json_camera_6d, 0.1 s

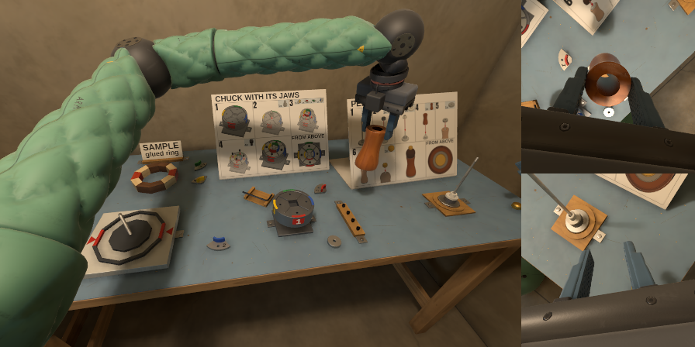R 729 -14 618, -49 42 76, 60 -47 65, 38. L 293 -109 561, 20 69 70, 62 47 -63, 49. Base. Head 12 36. Camera 1353, -1 -81 -59
{"right": {"position": [0.729, -0.014, 0.618], "rotation": [-0.633, -0.774, 0.018, 0.598, -0.474, 0.646], "gripper": 0.038}, "left": {"position": [0.293, -0.109, 0.561], "rotation": [0.761, -0.560, 0.329, 0.617, 0.465, -0.635], "gripper": 0.049}, "base": [0.000, 0.000, 0.000], "head": [0.207, 0.623]}

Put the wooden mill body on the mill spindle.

{"right": {"position": [0.729, -0.014, 0.618], "rotation": [-0.633, -0.774, 0.017, 0.598, -0.475, 0.645], "gripper": 0.038}, "left": {"position": [0.349, -0.120, 0.554], "rotation": [0.759, -0.564, 0.325, 0.617, 0.465, -0.635], "gripper": 0.039}, "base": [0.000, 0.000, 0.000], "head": [0.207, 0.623]}
